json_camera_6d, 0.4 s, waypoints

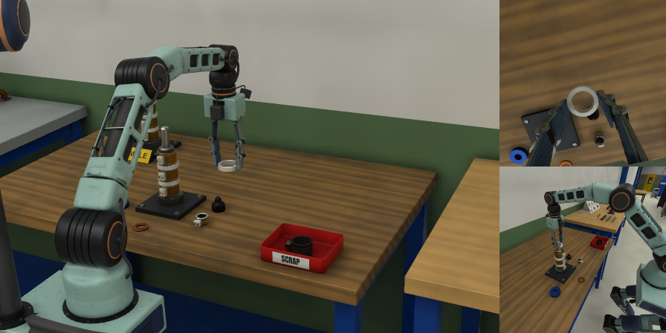R -59 -19 1908, 4 92 38, 89 14 -44, 57. Base. Camera 818, -4 -92 -38
{"arm": {"position": [-0.059, -0.019, 1.908], "rotation": [0.460, -0.356, 0.813, 0.887, 0.139, -0.441], "gripper": 0.057}, "base": [0.000, 0.000, 0.000]}

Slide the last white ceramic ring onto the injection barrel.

{"arm": {"position": [-0.125, -0.132, 1.846], "rotation": [0.460, -0.352, 0.815, 0.887, 0.137, -0.441], "gripper": 0.051}, "base": [0.000, 0.000, 0.000]}
